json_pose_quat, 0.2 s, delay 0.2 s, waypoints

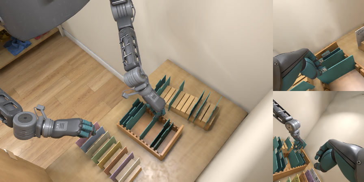R 332 -177 300, 36 35 -86, 61 61 50, 10, tips 15 34 124, 24 59 125, 6 59 126, -10 40 66. L 419 107 137, 9 1 -100, -99 -12 -9, 0, tips 15 -40 124, 24 -53 126, 6 -54 125, -11 -43 55. Base. Camera 693 -222 1063, -40 33 -86, 71 70 -7
{"right": {"position": [0.332, -0.177, 0.300], "rotation": [0.101, 0.371, 0.892, 0.239], "gripper": 0.010, "thumb": [0.015, 0.034, 0.124], "index": [0.024, 0.059, 0.125], "middle": [0.006, 0.059, 0.126], "ring": [-0.010, 0.040, 0.066]}, "left": {"position": [0.419, 0.107, 0.137], "rotation": [0.034, -0.749, 0.661, -0.033], "gripper": 0.000, "thumb": [0.015, -0.040, 0.124], "index": [0.024, -0.053, 0.126], "middle": [0.006, -0.054, 0.125], "ring": [-0.011, -0.043, 0.055]}, "base": [0.000, 0.000, 0.000]}

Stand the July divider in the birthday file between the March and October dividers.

{"right": {"rotation": [0.097, 0.369, 0.893, 0.240], "gripper": 0.009, "thumb": [0.015, 0.035, 0.124], "ring": [-0.010, 0.040, 0.067]}, "left": {"position": [0.419, 0.110, 0.121], "rotation": [0.022, -0.750, 0.660, -0.043], "thumb": [0.016, -0.043, 0.123], "index": [0.024, -0.052, 0.125], "middle": [0.006, -0.052, 0.125], "ring": [-0.010, -0.042, 0.056]}}
